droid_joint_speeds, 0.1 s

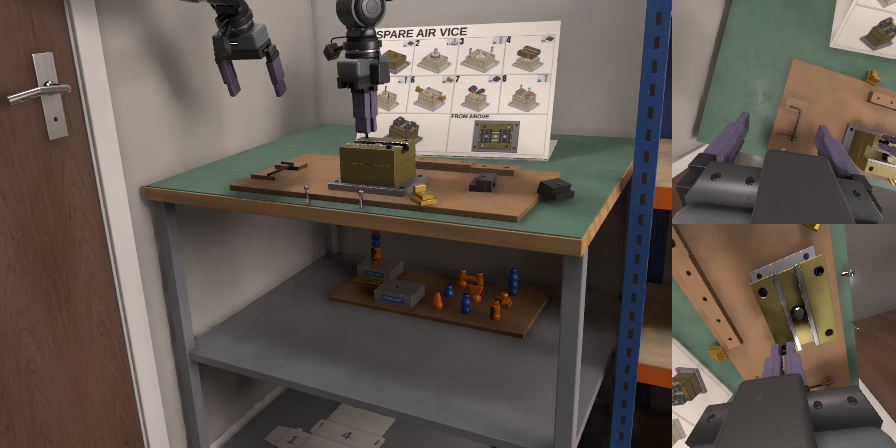R joints 40 4 -94 72 -63 -44 -112, 276 41 113, 0 0 -100, -99 15 0, 9. L joints -42 9 -2 120 1 -55 14, 257 270 181, 37 4 -93, 11 -99 0, 94. Torso joints 714. Base. Camera -798 -549 341, 80 50 -32, 51 -86 -6

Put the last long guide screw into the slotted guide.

[-0.01, -0.02, -0.04, -0.08, 0.09, 0.03, -0.07, 1.00, 0.00, 0.00, 0.00, 0.00, 0.00, 0.00, 0.00, 0.00, 0.000, 0.000, 0.000, 0.00]
